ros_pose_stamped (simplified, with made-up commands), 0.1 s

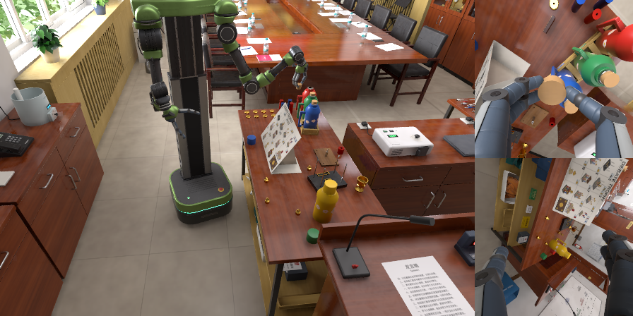R 459 -124 357, 25 76 -60, -29 65 70, 126, tips 0 -75 146, 12 74 147, -12 74 147. L 187 707 343, 0 0 -100, -26 97 0, 27, tips 0 22 144, 12 -22 146, -12 -23 146. Base. Camera 1825 -389 1217, -73 29 -62, 36 93 1
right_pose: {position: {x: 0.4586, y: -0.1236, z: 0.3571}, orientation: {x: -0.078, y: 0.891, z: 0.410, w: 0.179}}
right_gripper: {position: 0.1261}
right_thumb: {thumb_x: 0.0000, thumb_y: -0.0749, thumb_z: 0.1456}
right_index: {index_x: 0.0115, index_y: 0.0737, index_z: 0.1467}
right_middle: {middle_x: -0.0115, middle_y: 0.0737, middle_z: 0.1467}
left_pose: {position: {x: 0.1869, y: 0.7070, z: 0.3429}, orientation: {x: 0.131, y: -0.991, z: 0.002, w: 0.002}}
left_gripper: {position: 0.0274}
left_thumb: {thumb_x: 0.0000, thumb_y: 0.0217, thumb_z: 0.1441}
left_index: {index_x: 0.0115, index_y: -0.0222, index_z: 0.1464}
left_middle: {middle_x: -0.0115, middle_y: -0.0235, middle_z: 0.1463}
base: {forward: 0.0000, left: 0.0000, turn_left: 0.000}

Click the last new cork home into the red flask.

right_pose: {position: {x: 0.4587, y: -0.1235, z: 0.3571}, orientation: {x: -0.078, y: 0.891, z: 0.410, w: 0.179}}
left_pose: {position: {x: 0.1434, y: 0.7682, z: 0.3477}, orientation: {x: 0.217, y: -0.976, z: -0.006, w: 0.005}}
left_gripper: {position: 0.0127}
left_thumb: {thumb_x: 0.0000, thumb_y: -0.0065, thumb_z: 0.1319}
left_index: {index_x: 0.0115, index_y: 0.0031, index_z: 0.1361}
left_middle: {middle_x: -0.0115, middle_y: 0.0017, middle_z: 0.1363}
base: {forward: 0.0002, left: -0.0001, turn_left: 0.000}
